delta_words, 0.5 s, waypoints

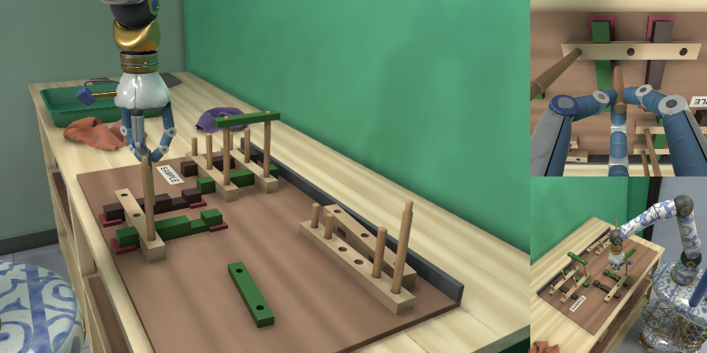R -199 308 789, 0 100 0, 3 0 100, 6, tips 0 -10 145, 11 7 146, -10 5 146. Base. Camera 472, 1 40 92, 100 -2 0

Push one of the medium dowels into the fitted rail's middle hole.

R left 30 down 17 away 8 tipaway 0 open 13t500522486i472483477m529484477 B500500500
